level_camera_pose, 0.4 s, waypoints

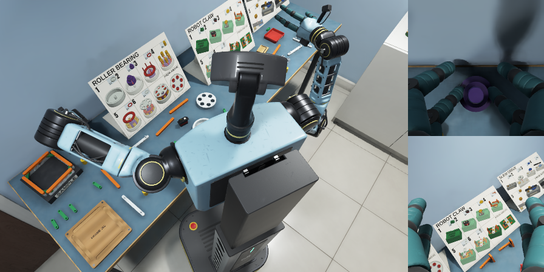R 331 584 906, -39 10 92, 86 39 32, 112, tips 19 -66 131, 19 66 131, -19 66 131, -19 -66 131. L -572 984 674, -43 82 38, 66 0 75, 48, tips 19 32 131, 19 -32 131, -19 -22 134, -19 22 134. Base. Camera 1030, 0 84 54, 100 0 0
R583646477461510592586539532112t500500500i500500500m500500500r500500500 L357746418457582538566500575048t500500500i500500500m500500500r500500500 B500500500

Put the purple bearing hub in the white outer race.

L357735418457582538566500575048m500511498r500489498
